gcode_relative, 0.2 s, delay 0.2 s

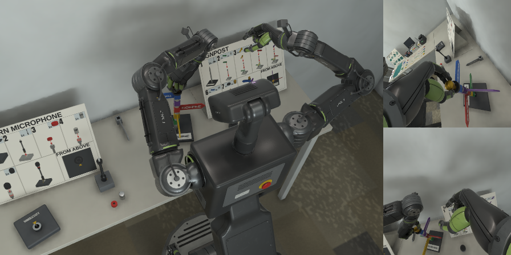R 382 -222 498, 33 70 -64, 90 -43 0, 26, tips 15 18 124, 15 76 126, 6 43 74, -10 40 66, -21 39 60. L 447 9 302, 0 0 -100, 16 -99 0, 22, tips 15 -27 125, 24 -65 126, 6 -63 126, -10 -40 65, -22 -39 59. Base. Camera -491 480 1590, 48 -28 -83, -44 -90 5

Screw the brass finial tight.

T1 G91 G1 X0.0 Y0.0 Z0.0 A0.0 B0.0 C0.0 S26.1
T2 G91 G1 X0.2 Y0.5 Z-0.4 A-0.4 B-0.3 C-19.1 S6.6
T2 M100 (ring) 0.0 0.0 -1.8
T2 M100 (little) -0.2 -0.1 -1.1
